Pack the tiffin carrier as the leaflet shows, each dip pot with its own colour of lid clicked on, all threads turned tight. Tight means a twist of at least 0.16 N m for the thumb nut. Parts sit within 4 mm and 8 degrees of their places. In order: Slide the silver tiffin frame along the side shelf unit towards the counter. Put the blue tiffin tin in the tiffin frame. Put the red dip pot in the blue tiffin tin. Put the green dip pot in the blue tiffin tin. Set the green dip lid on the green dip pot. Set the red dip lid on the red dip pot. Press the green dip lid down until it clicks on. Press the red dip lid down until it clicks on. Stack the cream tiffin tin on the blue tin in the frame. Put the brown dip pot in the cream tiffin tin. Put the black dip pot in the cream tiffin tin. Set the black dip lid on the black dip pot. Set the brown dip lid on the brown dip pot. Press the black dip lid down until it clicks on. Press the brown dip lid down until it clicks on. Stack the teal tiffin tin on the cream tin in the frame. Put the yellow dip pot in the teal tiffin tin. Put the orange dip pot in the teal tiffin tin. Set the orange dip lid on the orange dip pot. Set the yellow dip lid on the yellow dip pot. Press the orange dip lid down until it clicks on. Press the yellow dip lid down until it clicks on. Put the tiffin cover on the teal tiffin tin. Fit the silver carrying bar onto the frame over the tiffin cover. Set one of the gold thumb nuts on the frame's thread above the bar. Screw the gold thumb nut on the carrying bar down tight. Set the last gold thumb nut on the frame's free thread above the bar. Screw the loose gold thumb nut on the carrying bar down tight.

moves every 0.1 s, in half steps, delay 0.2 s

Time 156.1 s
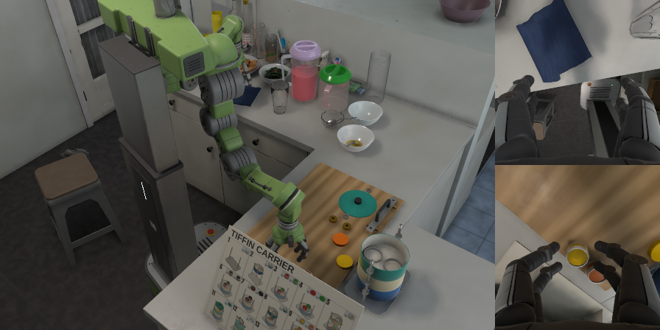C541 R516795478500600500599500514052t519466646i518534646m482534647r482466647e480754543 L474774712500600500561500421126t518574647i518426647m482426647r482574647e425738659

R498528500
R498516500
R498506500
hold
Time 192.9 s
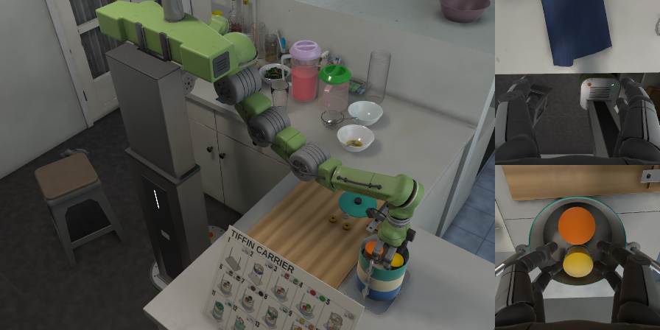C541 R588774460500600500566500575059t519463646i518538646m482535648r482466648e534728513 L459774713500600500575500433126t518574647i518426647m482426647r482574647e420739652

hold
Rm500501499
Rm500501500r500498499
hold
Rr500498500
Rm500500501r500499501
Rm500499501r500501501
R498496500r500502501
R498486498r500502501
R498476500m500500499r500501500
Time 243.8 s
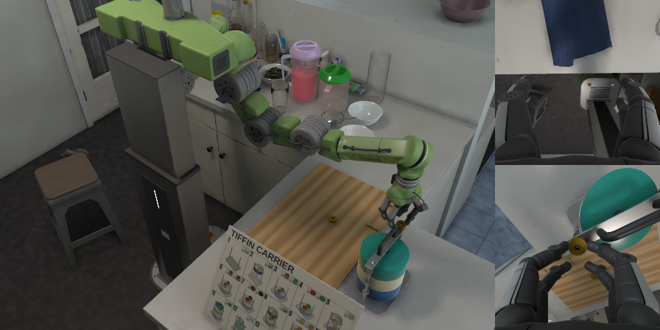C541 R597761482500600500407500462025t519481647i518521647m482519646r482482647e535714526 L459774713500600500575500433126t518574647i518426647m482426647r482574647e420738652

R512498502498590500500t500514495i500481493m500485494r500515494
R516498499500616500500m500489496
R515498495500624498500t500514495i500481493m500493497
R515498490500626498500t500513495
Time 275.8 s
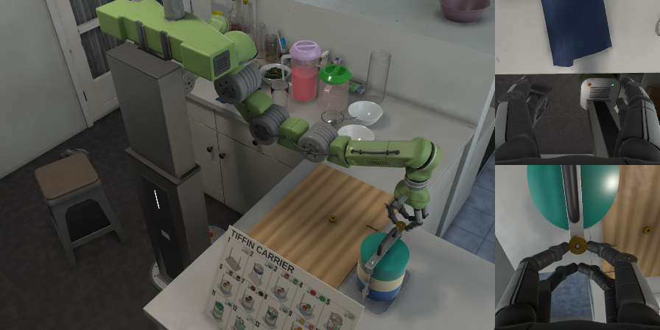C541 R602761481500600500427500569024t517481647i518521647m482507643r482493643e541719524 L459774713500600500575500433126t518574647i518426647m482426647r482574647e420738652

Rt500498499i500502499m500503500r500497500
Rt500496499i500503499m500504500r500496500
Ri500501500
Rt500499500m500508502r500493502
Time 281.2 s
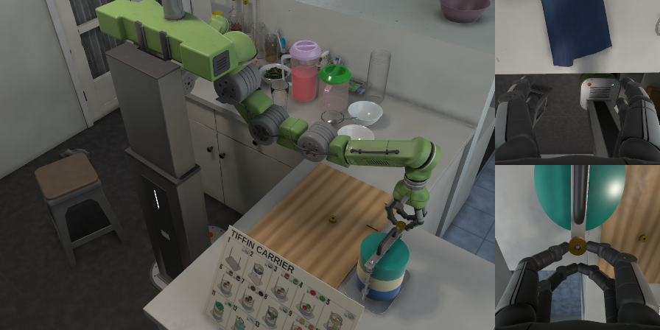C541 R602762481500600500423500563021t518482646i518519646m482505642r482495642e541719524 L459774713500600500575500433126t518574647i518426647m482426647r482574647e420738652

R498496498500514500500t501526488i500463481m500478487r500522487
Ri500464481
hold
hold
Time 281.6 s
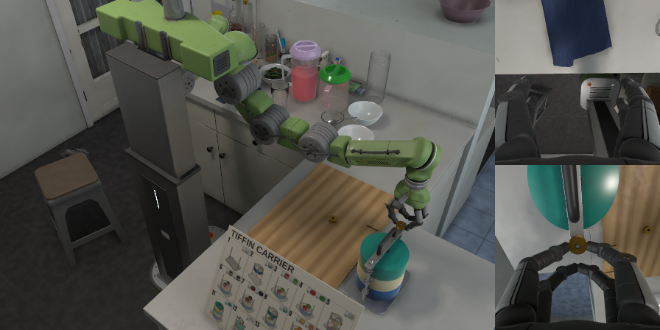C541 R602762481500600500430500572021t518483646i518519646m482505642r482495642e541719524 L459774713500600500575500433126t518574647i518426647m482426647r482574647e420738652

Rt500488500i500507500
Rt500488499
Rt500489498i500507499
Rt500487499i500508499
Rt500495501i500508500
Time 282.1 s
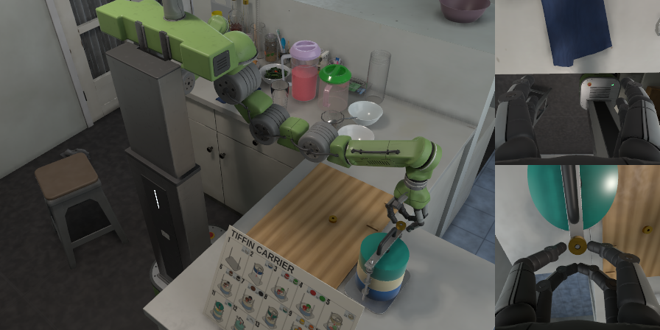C541 R602761481500600500430500572034t518474645i518524646m482505642r482495642e541719524 L459774713500600500575500433126t518574647i518426647m482426647r482574647e420738652

Rt501498502i500505501
hold
Rt501502501
Rt500501500
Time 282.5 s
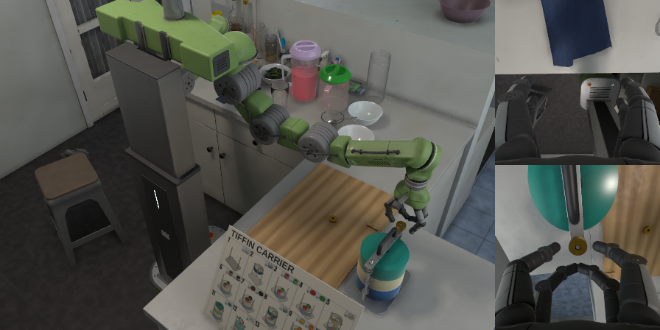C541 R602761481500600500430500572048t519468646i518531646m482505642r482495642e541719524 L459774713500600500575500433126t518574647i518426647m482426647r482574647e420738652

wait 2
R495500505500468500500t500505500i500496501m500518505r500481505
R491498508500440500500m500519505
R491498506500452500500i500495500
Rt500505500i500494500
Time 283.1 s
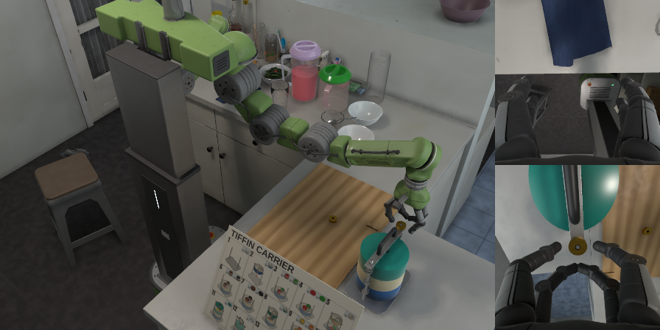C541 R602762481500600500421500561043t518471646i518530647m482509643r482491643e540719524 L459774713500600500575500433126t518574647i518426647m482426647r482574647e420738652

R496498499502496500500t500502500i500496499m500500499r500500499
Rt500507498i500489497m500489496r500511496
R496498501500500500500t500501499i500497499m500498499r500502499
R496498501t500507498i500491498m500492498r500508498
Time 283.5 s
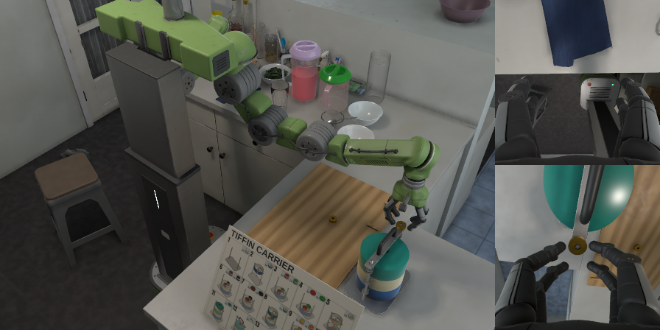C541 R601761482500600500413500549033t518476646i518525647m482523647r482477646e540718524 L459774713500600500575500433126t518574647i518426647m482426647r482574647e420738652

Rt500498501i500502501m500506502r500494502
Rt500499501i500503501m500502502r500498502
Rt500497501m500499502r500500502
R498498500500502498500t500498501m500497501
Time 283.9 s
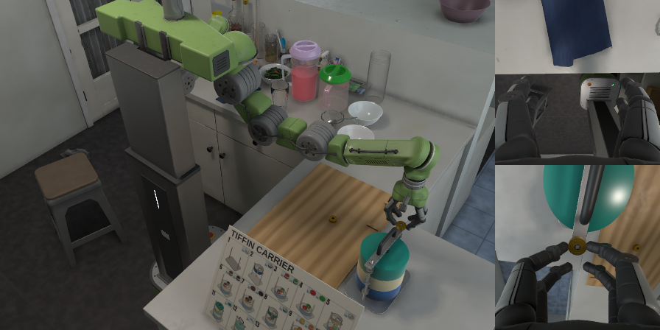C541 R601761482500600500413500549027t518479646i518521646m482518645r482482645e540718524 L459774713500600500575500433126t518574647i518426647m482426647r482574647e420738652

Rm500495500r500504500
R496498499500502500500m500496500r500504500
R496498499500502500500t500506498i500492498m500492497r500507497
R498498500500504500500t500516494i500478492m500479490r500520491
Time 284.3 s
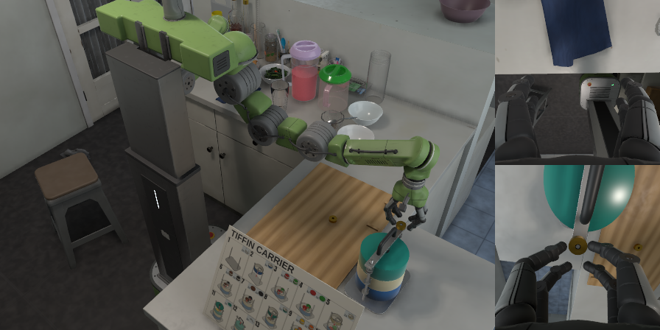C541 R601761482501600500413501549031t518477647i518523646m482516647r482483646e540719525 L459774713500600500575500433126t518574647i518426647m482426647r482574647e420738652

R500498500500512500500t500504500i500497500m500500501r500501500
R500498498500518500500t500501500i500497499m500501501r500499501
R500498498500524500500t500510497i500482494m500490496r500510496
R500498498500528500500t500520491i500469485m500474485r500525486
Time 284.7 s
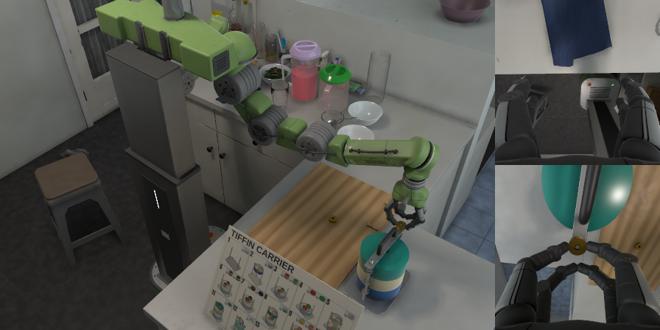C541 R601761482500600500416500555024t518481646i518521646m482507644r482492644e540719524 L459774713500600500575500433126t518574647i518426647m482426647r482574647e420738652

R502498498500530500500t500523489i500465482m500472482r500527483
R501498496500530500500t500525489i500465482m500473483r500527484
R501496496500530498500t501524489r500526484
R499496494500528498500
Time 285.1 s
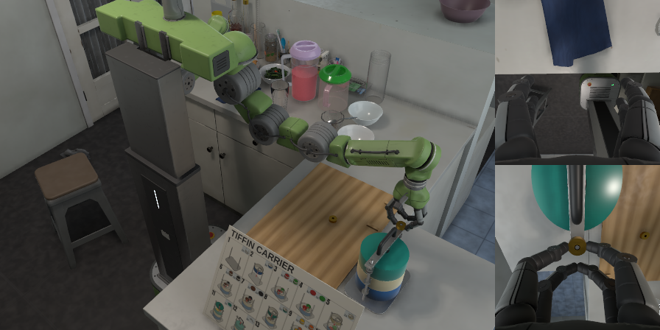C541 R602762481500600500426500568022t518482645i518519645m482504643r482494643e541719524 L459774713500600500575500433126t518574647i518426647m482426647r482574647e420738652

R495498495500518500500
hold
R493498497
hold
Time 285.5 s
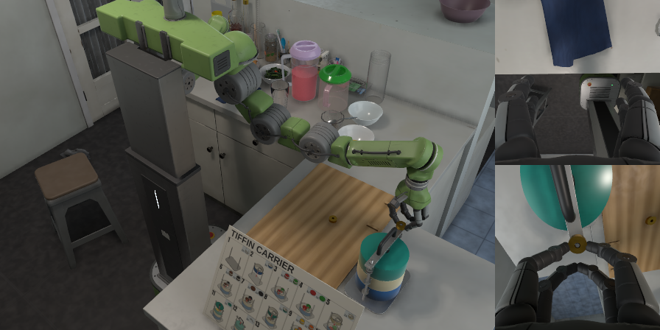C541 R603762481500600500439500580020t518482645i518519645m482504643r482495643e541719523 L459774713500600500575500433126t518574647i518426647m482426647r482574647e420738652

Rt500504497i500485494
Rt500486499i500507499
Rt500487499i500506498
Rt500486499
Rt500493501i500509500
Rt500499502i500509502
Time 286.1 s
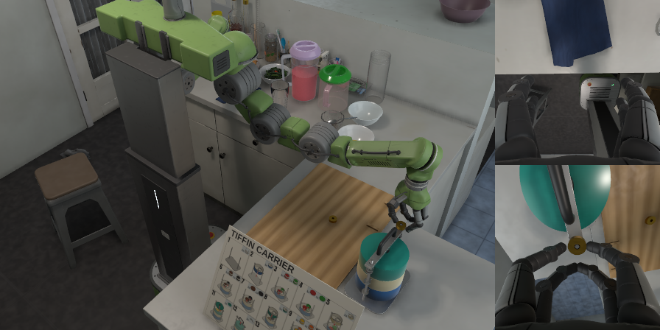C541 R602761480500600500440500580033t518473645i518522644m482504643r482495643e541719523 L459774713500600500575500433126t518574647i518426647m482426647r482574647e420738652

Rt501502502i500507502
Ri500503502
Ri500500501
hold
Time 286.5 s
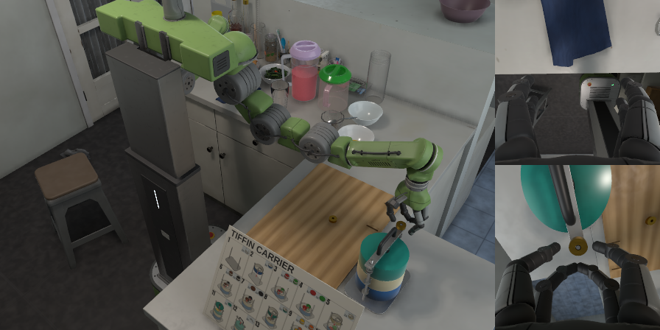C541 R603762480500600500440500580048t518468646i518531645m482504643r482495643e541719523 L459774713500600500575500433126t518574647i518426647m482426647r482574647e420738652

hold
R494498503500468500500t500504501i500496501m500515503r500483504
R491498508500440500500m500520504r500481504
R491496508500452500500t500505500i500495500
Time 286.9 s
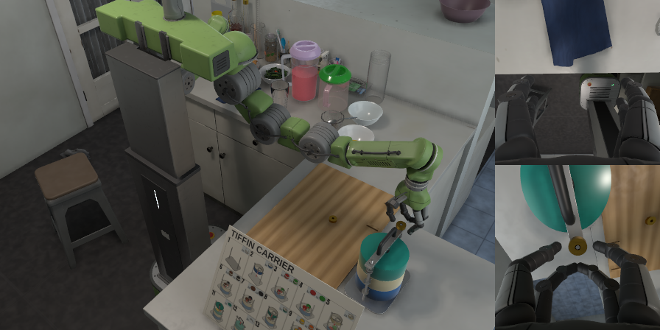C541 R602762481500600500434500575046t519470646i518531646m482505643r482494643e541719523 L459774713500600500575500433126t518574647i518426647m482426647r482574647e420738652

R494496503500480500500t500505500i500494500
Rt500503499i500496499m500501499r500500499
Rt500506498i500492497m500492497r500508497
Rt500502500i500498500m500499500r500501500
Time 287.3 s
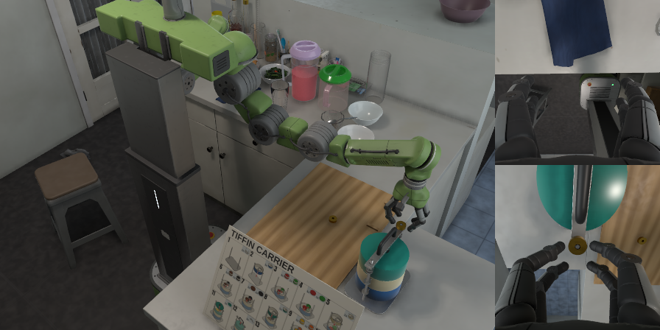C541 R602761482500600500419500559035t519475647i518525647m482523647r482477647e540719524 L459774713500600500575500433126t518574647i518426647m482426647r482574647e420738652

R496498501m500503501r500497501
R496498501t500503501i500502501m500499502r500501502
R496498501500502498500t500504500
Rt500505500m500495500
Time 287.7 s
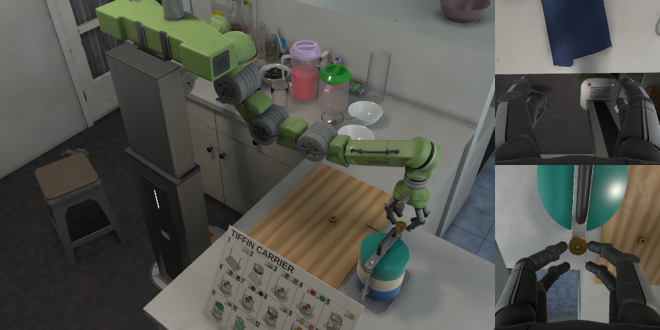C541 R602761481500600500419500559029t519478647i518523647m482522647r482478646e540719524 L459774713500600500575500433126t518574647i518426647m482426647r482574647e420738652

R496498499500502500500t500501500i500501500m500494500r500505500
R496498499500502500500t500501499i500499499m500498499r500502499
R496498501500504500500t500508497i500489497m500490496r500510496
R496498501500506500500t500517493i500477491m500479489r500521490
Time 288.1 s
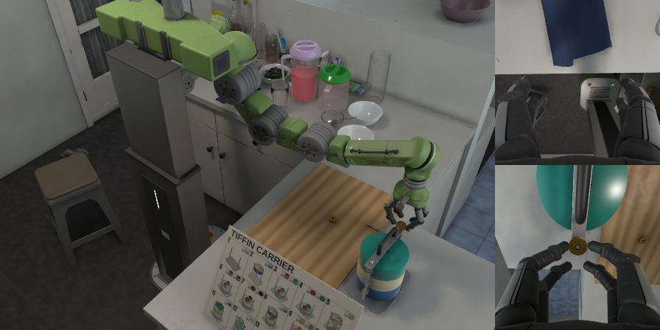C541 R602761481500600500420500560028t519481647i518524646m482516647r482483647e540719524 L459774713500600500575500433126t518574647i518426647m482426647r482574647e420738652

R498498498500510500500t500525488i500467484m500469482r500531482
R498498498500516500500t500526488i500467484m500474485r500526485
R498496498500522500500t500526487i500466483
R498496498500518500500
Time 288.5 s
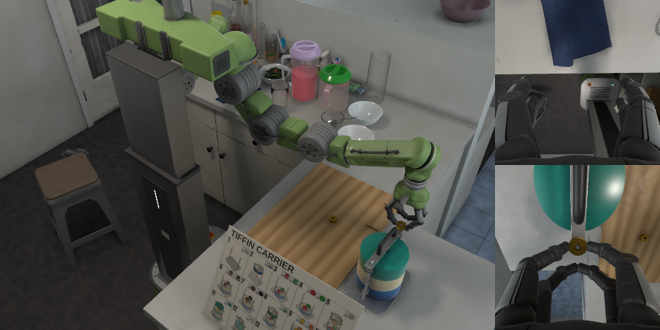C541 R602762481500600500423500564022t518483646i518520645m482505641r482495642e540719524 L459774713500600500575500433126t518574647i518426647m482426647r482574647e420738652

R496496499500510500500
hold
hold
Rt500488500i500508500
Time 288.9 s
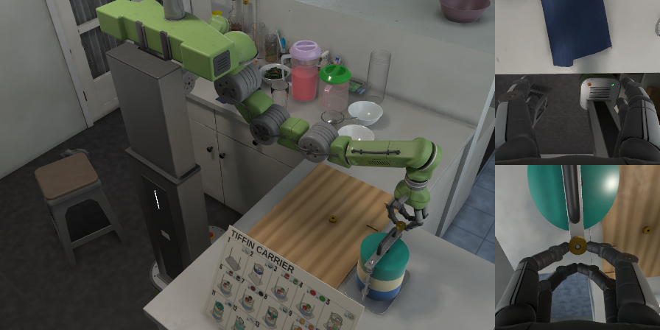C541 R602762481500600500430500571021t518483646i518520645m482505642r482495642e541719524 L459774713500600500575500433126t518574647i518426647m482426647r482574647e420738652

Rt500486499i500507499
hold
Rt500488499i500509499
R498500500t500497501i500508501
Rt501500501i500505502
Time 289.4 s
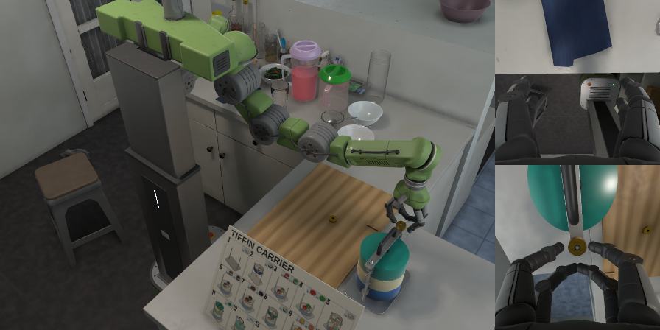C541 R602761481500600500430500572040t518470645i518526644m482505642r482495642e541719524 L458774713500600500575500433126t518574647i518426647m482426647r482574647e420738652

hold
Rt500502501
Rt500501501i500499501
hold
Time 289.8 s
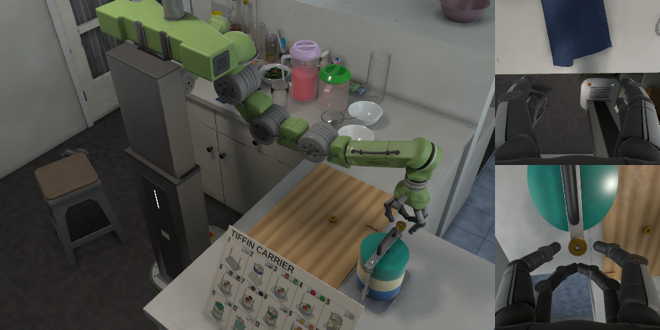C541 R602762481500600500430500572048t519468646i518532646m482505642r482495642e541719524 L459774713500600500575500433126t518574647i518426647m482426647r482574647e420738652

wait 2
R496498503500482500500t500503500i500497500m500498499r500502499
R495498505500466500500t500505500i500495500m500520505r500481505
R492498503500472500500t500505500i500495500
Rt500505500i500495500
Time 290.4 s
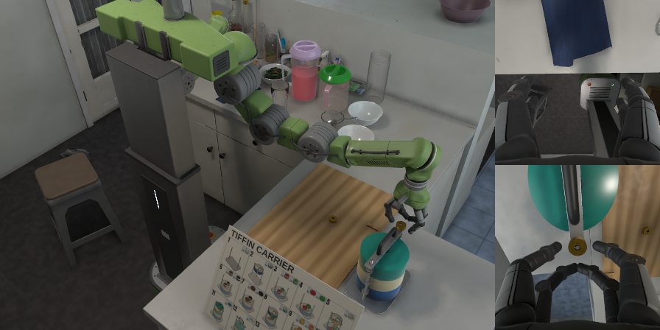C541 R602761481500600500427500569045t518469647i518531647m482505642r482494642e541719524 L459774713500600500575500433126t518574647i518426647m482426647r482574647e420738652

Rt500501500i500499500m500506501r500494501
R498498500t500504498i500495498m500495498r500505498
Rt500502500i500498500m500501500r500499500
Rt500503499i500496499m500497499r500504499
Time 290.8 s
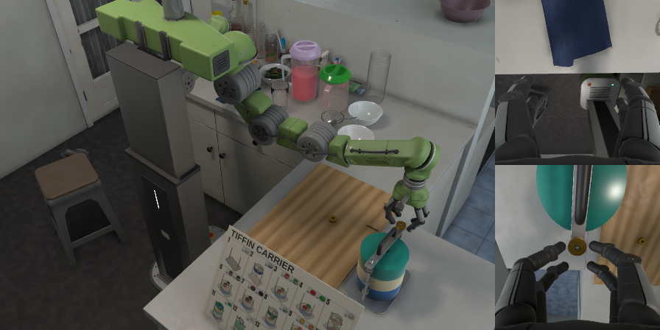C541 R601761481500600500420500559034t518475647i518525647m482523647r482477647e540719524 L459774713500600500575500433126t518574647i518426647m482426647r482574647e420738652

Rt500500501i500500501m500500501r500500501
R496498501500502498500t500505501i500495501m500495501r500504501
Rt500509501i500491501m500497501
R498498500500502500500t500505500i500494500m500496500r500505500
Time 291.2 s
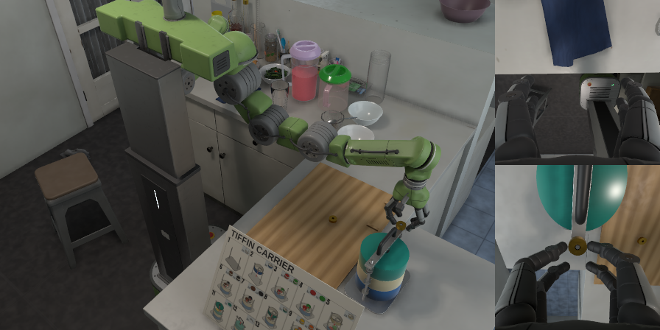C541 R602761481500600500420500559029t518478646i518522646m482521646r482480646e540719524 L459774713500600500575500433126t518574647i518426647m482426647r482574647e420738652

Rt500500499i500500499m500495500r500506500
R498498500502502500500t500512495i500484494m500486495r500514495
R498498498502506500500t500522490i500470486m500474487r500525487
R498498498500512500500t500528486i500462479m500468480r500531480
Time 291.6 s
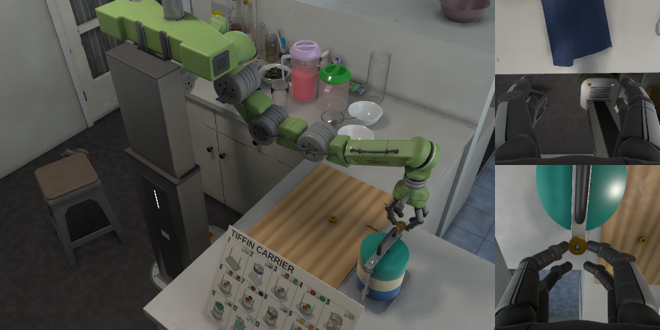C541 R602761481500600499420500561025t518480647i518521648m482516647r482484647e540719524 L459774713500600500575500433126t518574647i518426647m482426647r482574647e420738652

R498496498500516500500t500527487m500476485r500523485
R500496498500520498500i500462479r500523486
R498496498500518498500
hold
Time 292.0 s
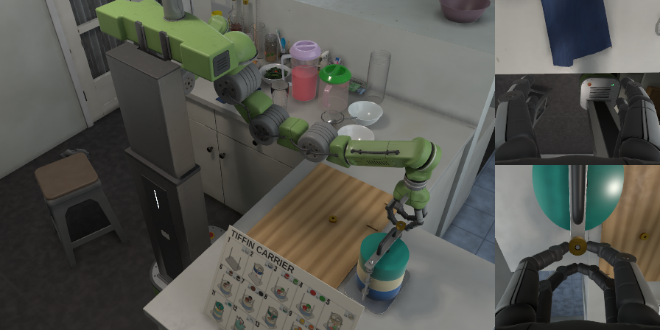C541 R602762481500600500425500566021t518482646i518519646m482505642r482495642e541719524 L459774713500600500575500433126t518574647i518426647m482426647r482574647e420738652

R496496499500504500500
hold
hold
Rt500489500i500505500
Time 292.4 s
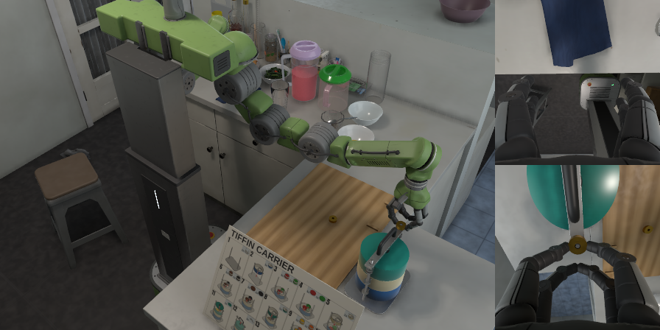C541 R602762481500600500430500572021t518483646i518519646m482505642r482495642e541719524 L459774713500600500575500433126t518574647i518426647m482426647r482574647e420738652

Rt500487499i500507500
Rt500488498i500507498
R496498499t500486499i500507499
Rt500495501i500509500
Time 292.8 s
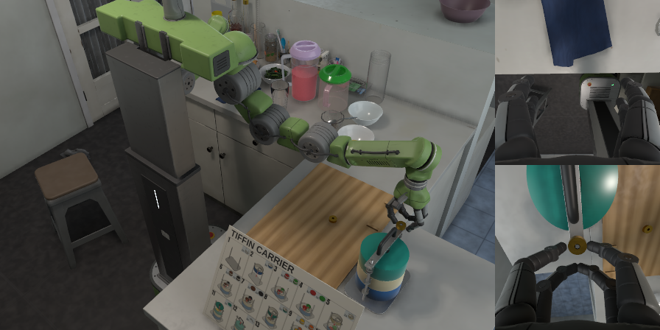C541 R602761481500600500431500572033t518474646i518523646m482505642r482495642e541719524 L459774713500600500575500433126t518574647i518426647m482426647r482574647e420738652

Rt501499501i500506501
Rt501503501
hold
Ri500500501
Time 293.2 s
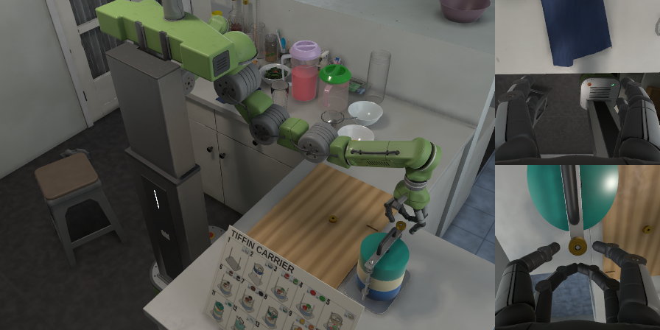C541 R602761481500600500431500572048t518467646i518531646m482505642r482495642e541719523 L459774713500600500575500433126t518574647i518426647m482426647r482574647e420738652

hold
hold
R494498503500468500500t500504501i500495500m500519505r500481505
R491498506500440500500
R491498506500450500500t500504500i500495499r500481504
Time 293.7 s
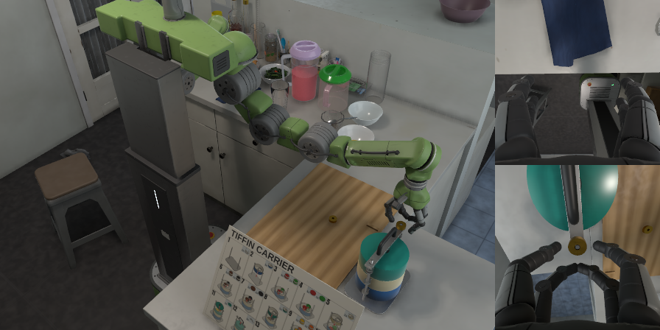C541 R602761481500600500425500567046t519469646i518531647m482506642r482494642e541719524 L459774713500600500575500433126t518574647i518426647m482426647r482574647e420738652

Rt500506500i500495500r500490502
Rt500504499i500495499m500498499r500502499
Rt500502500i500499500m500501500r500499500
Rt500504499i500495499m500495499r500505499
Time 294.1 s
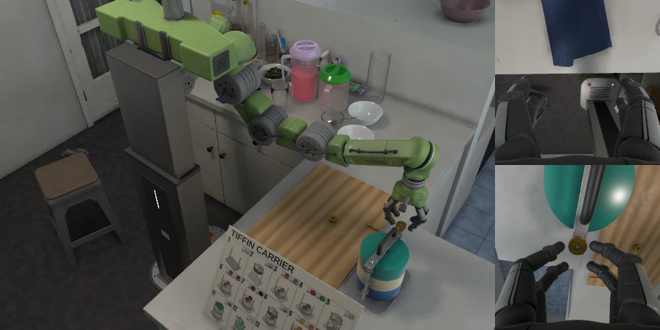C541 R601761482500600500413500549035t519475647i518525646m482523647r482477646e540719524 L459774713500600500575500433126t518574647i518426647m482426647r482574647e420738652

Rt500502501i500499501m500500501r500500501
R496498501500502500500t500507500i500493500m500496500r500507500
Rt500504501i500491501m500496501r500503501
R496498501500502500500t500505500i500495500r500505500
R498498498500502500500t500500499i500501499m500495500r500505500
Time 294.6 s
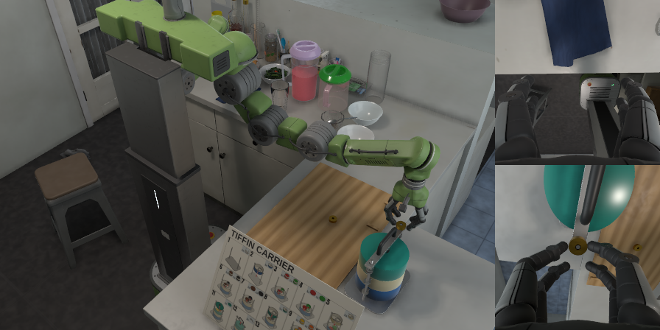C541 R601761482500600500413500549025t519480647i518521647m482520646r482481646e540719524 L459774713500600500575500433126t518574647i518426647m482426647r482574647e420738652

R498500498500504500500t500507497i500490496m500493497r500507497
R498500498500512500500t500517493i500475490m500480491r500519491
R498498498500518500500t500525489i500463482m500470483r500529483
R500496498500524498500t500527487i500461479m500473483r500527483
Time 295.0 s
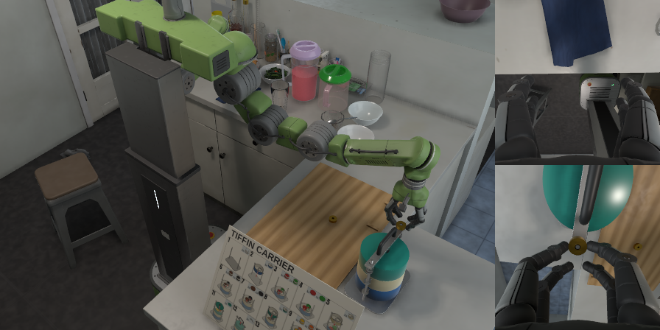C541 R601761482500600500414500552023t519481646i518520647m482513645r482488645e540719524 L459774713500600500575500433126t518574647i518426647m482426647r482574647e420738652

R502496498500528498500m500477486r500523486
R501498496500530500500
R501498496500530500500r500522487
R499498496500530500500
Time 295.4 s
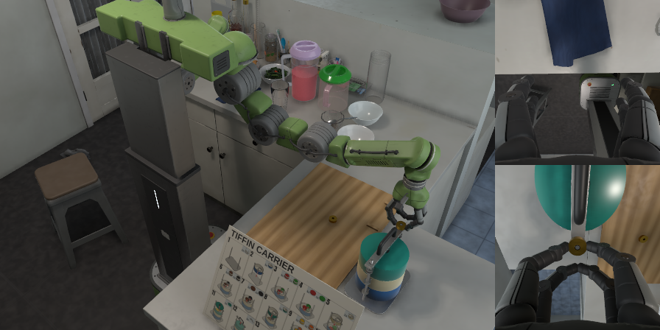C541 R602762481500600500425500566021t518482646i518519646m482505642r482495641e541719524 L459774713500600500575500433126t518574647i518426647m482426647r482574647e420738652

R500496498500528500500
R500498498500520500500
hold
hold
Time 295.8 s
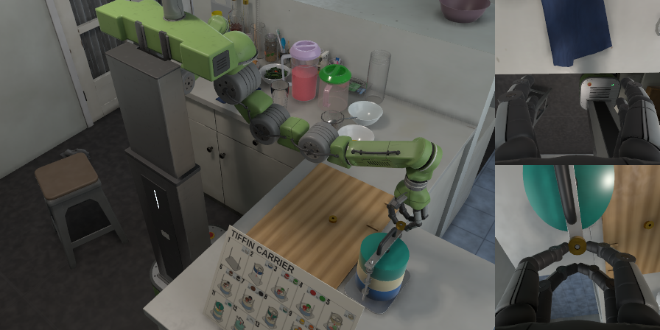C541 R603762481500600500438500579020t518482646i518518646m482505642r482495641e542719523 L459774713500600500575500434126t518574647i518426647m482426647r482574647e420738652

Rt500507496i500482493
Rt500487499i500508500
Ri500507499
Rt501487499
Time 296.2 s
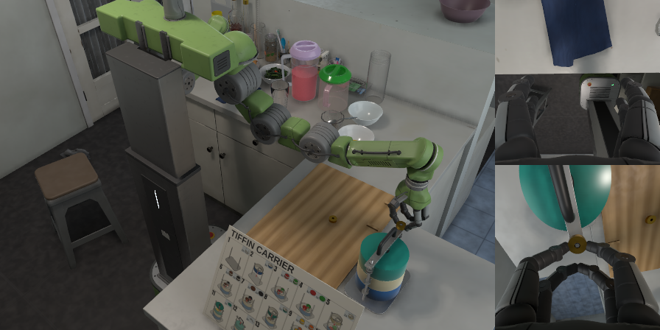C541 R603762481500600500440500580021t518482646i518518646m482505642r482495641e542719523 L459774713500600500575500433126t518574647i518426647m482426647r482574647e420738652

R496498499t500491500i500509500
Rt500497501i500508501
Rt500501502i500506501
Ri500502501
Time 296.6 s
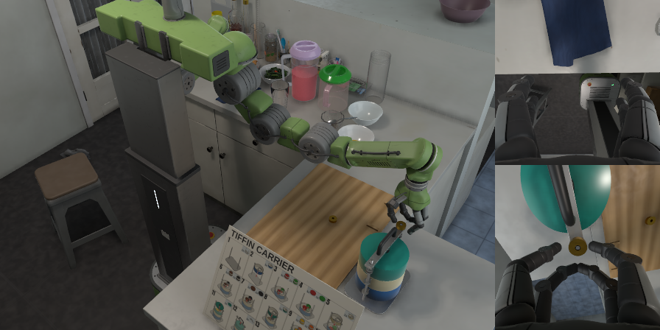C541 R602761480500600500440500580042t518468645i518526646m482505642r482495641e541719523 L459774713500600500575500433126t518574647i518426647m482426647r482574647e420738652

hold
hold
hold
R494498503500468500500t500503500i500497500m500499499r500501499
